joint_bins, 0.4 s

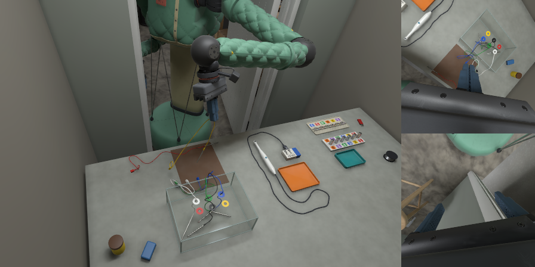R joints -34 3 -11 143 1 -100 1, 306 -158 674, 13 10 -99, -18 98 8, 110. L joints 76 62 -62 102 62 -105 -76, 806 514 1107, 24 32 -92, 94 -31 14, 1. Torso joints 673. Camera 1409 685 1678, -65 -23 -72, -39 92 6

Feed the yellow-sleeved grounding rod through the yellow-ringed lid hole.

128 128 128 128 128 128 128 255 141 125 127 97 131 151 72 7 128
